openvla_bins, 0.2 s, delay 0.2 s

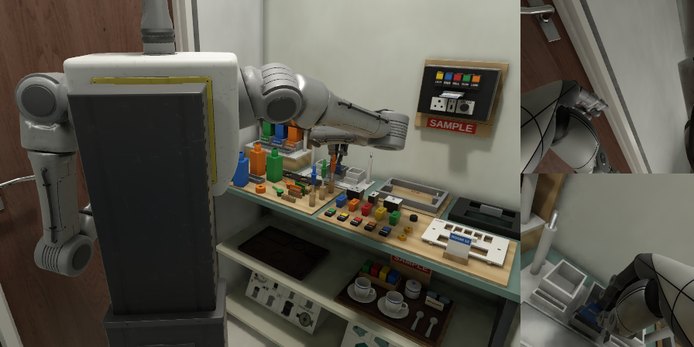R 315 -50 1470, 4 90 43, 63 -35 69, 0, tips 17 42 134, 26 58 135, 7 58 134, -11 47 60. L -529 -182 875, -32 -71 -63, 93 -35 -8, 104, tips 9 10 133, 25 -112 135, 6 -113 135, -11 -113 131. Base. Camera 612, 0 -92 -39

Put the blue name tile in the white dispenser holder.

128 132 129 124 125 131 0 128 128 128 128 128 128 128 128 128 128 128 128 128 128 128 128 128 128 255 128 128 128 128 128 128 128 128 128 128 128 128 128 128 128
